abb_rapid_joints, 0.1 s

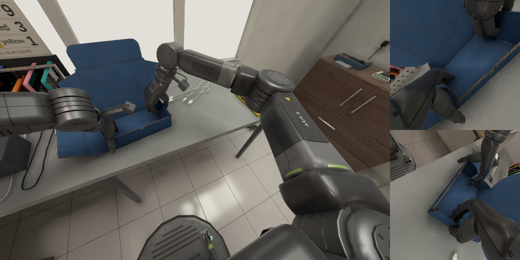R joints 103 28 -85 75 101 -75 -57, 604 -103 46, 18 -23 -96, -14 96 -26, 13, tips 15 34 123, 23 62 124, 6 62 124, -10 43 57, -22 42 51. L joints 126 28 -119 110 74 -64 86, 525 92 26, -17 4 -99, -99 -2 17, 96, tips 7 6 123, 21 -103 125, 3 -109 124, -11 -100 123, -28 -103 103. Torso joints 140. Base. Head -24 40. Camera 186 -35 445, 53 -31 -79, -40 -91 9
T_ROB_R: MoveAbsJ [102.7,28.0,-85.2,74.7,101.5,-75.1,-56.5], vmax, fine, tool0;
T_ROB_R: g_MoveTo 13.3;
T_ROB_R: Set_thumb [15.5,33.7,123.1];
T_ROB_R: Set_index [23.0,61.5,124.1];
T_ROB_R: Set_middle [6.4,62.5,123.8];
T_ROB_R: Set_ring [-9.9,42.8,56.5];
T_ROB_R: Set_little [-22.0,41.7,51.4];
T_ROB_L: MoveAbsJ [126.4,28.0,-119.5,109.6,73.9,-64.4,86.1], vmax, fine, tool0;
T_ROB_L: g_MoveTo 96.0;
T_ROB_L: Set_thumb [7.4,6.1,123.4];
T_ROB_L: Set_index [20.9,-103.2,125.1];
T_ROB_L: Set_middle [2.7,-108.7,124.4];
T_ROB_L: Set_ring [-10.9,-99.6,122.8];
T_ROB_L: Set_little [-28.0,-103.0,103.0];
Set_torso [140.0];
Set_base [0.0,0.0,0.0];
Set_head [-24.1,40.1];

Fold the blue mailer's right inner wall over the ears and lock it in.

T_ROB_R: MoveAbsJ [100.7,29.8,-82.4,74.0,105.0,-74.3,-60.4], vmax, fine, tool0;
T_ROB_R: g_MoveTo 0.0;
T_ROB_R: Set_thumb [19.5,69.0,104.9];
T_ROB_R: Set_index [21.3,48.6,119.6];
T_ROB_R: Set_middle [5.5,47.2,116.5];
T_ROB_R: Set_ring [-9.9,42.4,56.8];
T_ROB_R: Set_little [-21.6,41.7,52.2];
T_ROB_L: MoveAbsJ [126.0,27.6,-119.4,108.9,75.1,-64.3,84.9], vmax, fine, tool0;
T_ROB_L: g_MoveTo 93.4;
T_ROB_L: Set_thumb [6.5,3.8,123.6];
T_ROB_L: Set_index [21.1,-104.8,124.0];
T_ROB_L: Set_middle [1.1,-104.5,125.9];
T_ROB_L: Set_ring [-8.4,-100.0,122.8];
T_ROB_L: Set_little [-28.5,-103.7,102.8];
